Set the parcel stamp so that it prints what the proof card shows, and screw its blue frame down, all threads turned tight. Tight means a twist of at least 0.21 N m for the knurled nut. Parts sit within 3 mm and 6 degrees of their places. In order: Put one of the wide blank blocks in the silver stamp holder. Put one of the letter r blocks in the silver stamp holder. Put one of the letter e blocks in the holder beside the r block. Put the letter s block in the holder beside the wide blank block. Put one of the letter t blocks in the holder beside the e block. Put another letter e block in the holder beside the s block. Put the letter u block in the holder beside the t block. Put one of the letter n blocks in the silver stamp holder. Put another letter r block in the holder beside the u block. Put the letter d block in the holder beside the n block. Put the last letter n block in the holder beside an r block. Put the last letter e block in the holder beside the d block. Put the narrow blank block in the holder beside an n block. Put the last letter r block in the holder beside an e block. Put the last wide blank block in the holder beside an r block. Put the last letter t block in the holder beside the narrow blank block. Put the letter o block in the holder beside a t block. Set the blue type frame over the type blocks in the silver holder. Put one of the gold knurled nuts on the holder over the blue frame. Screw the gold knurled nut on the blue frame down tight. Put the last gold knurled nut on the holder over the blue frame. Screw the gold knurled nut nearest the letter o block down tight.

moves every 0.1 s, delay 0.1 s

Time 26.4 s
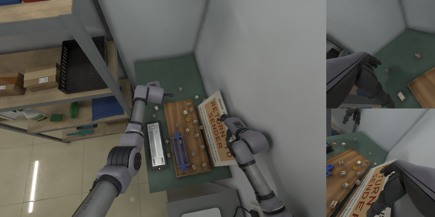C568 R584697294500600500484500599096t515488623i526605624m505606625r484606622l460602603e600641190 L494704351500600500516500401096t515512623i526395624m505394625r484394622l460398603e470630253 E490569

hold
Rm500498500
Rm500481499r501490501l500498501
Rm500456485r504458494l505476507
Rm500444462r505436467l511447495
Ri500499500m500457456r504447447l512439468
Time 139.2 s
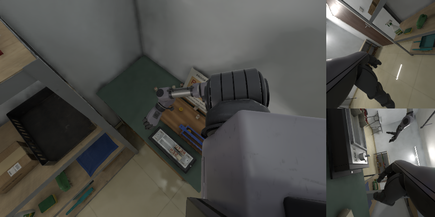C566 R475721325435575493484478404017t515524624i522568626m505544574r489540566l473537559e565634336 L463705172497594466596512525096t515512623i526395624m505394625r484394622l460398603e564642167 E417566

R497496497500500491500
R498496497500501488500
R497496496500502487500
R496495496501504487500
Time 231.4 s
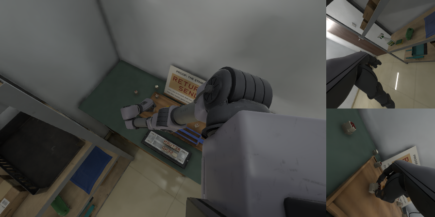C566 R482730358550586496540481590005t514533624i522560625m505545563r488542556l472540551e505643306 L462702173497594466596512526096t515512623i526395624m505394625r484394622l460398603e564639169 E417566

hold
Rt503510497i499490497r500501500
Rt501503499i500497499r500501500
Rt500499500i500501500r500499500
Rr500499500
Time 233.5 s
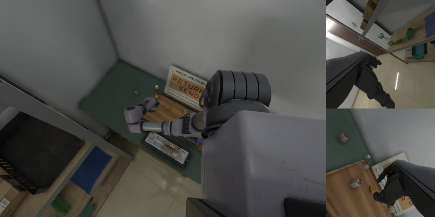C566 R487712351546589506520483596016t515525624i522568626m505543574r489540566l473538559e534650299 L462702173497594466596512526096t515512623i526395624m505394625r484394622l460398603e564639169 E417566

R521501468500475503500
R521501469499476504500
R521500470498476504500
R520500470497475504500
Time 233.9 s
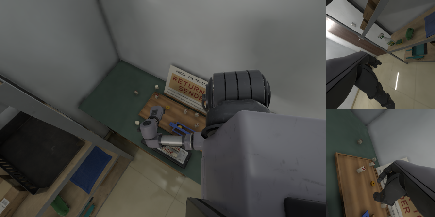C566 R495712338537591521486484598016t515525624i522568626m505543574r489540566l473538559e557648284 L462702173497594466596512526096t515512623i526395624m505394625r484394622l460398603e564639169 E417566

R520501471497476503500
R518501473497476503500
R516501476497476504500
R515501480497476503500
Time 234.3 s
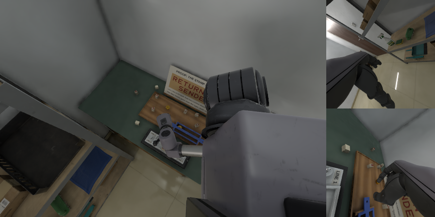C566 R503712326524593528452486587016t515525624i522568626m505543574r489540566l473538559e576638273 L462702173497594466596512526096t515512623i526395624m505394625r484394622l460398603e564639169 E417566

R513501483496476503500
R509501487496475503500
R508501491495475502500
R505501495495475502500
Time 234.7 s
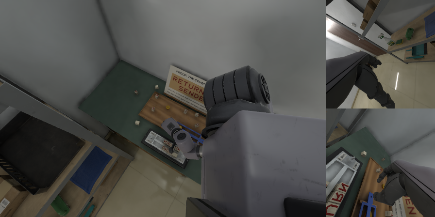C566 R508712318508595530422487561016t515525624i522568626m505543574r489540566l473538559e593627275 L462702173497594466596512526096t515512623i526395624m505394625r484394622l460398603e564639169 E417566

R503501498496476501500
R501500502496476501500
R498500506495476501500
R496500509496479500500
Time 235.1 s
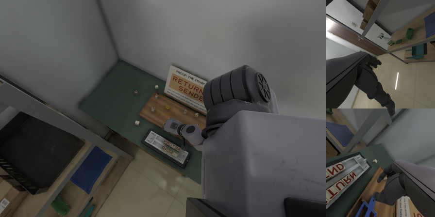C566 R509712317497597524405489530016t515525624i522568626m505543574r489540566l473538559e600623289 L462702173497594466596512526096t515512623i526395624m505394625r484394622l460398603e564639169 E417566

R495500509497482499500
R495500510497484499500
R493500512497483500500
R492500515497483499500
